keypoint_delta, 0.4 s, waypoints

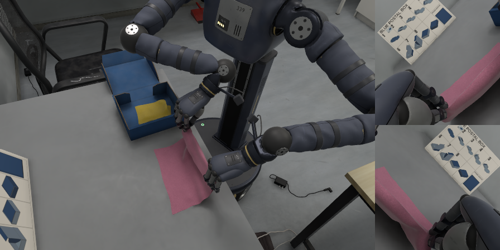R 37 728 591, -17 98 -7, -79 -18 -58, 0, tips 14 38 125, 19 52 126, 4 51 126, -12 47 121, -28 49 109. L 117 729 402, -17 98 -7, 97 18 17, 0, tips 16 -41 125, 24 -51 126, 4 -49 125, -12 -47 122, -28 -49 109. Base. Camera 1633, 4 77 64, 100 -6 0

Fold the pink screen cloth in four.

R527513511502501502502502502t504526489i500486494m501492496r500500500l500500500 L526513511504500501504501501t501476490i496515494m500506497r500500500l500500500 B500500500
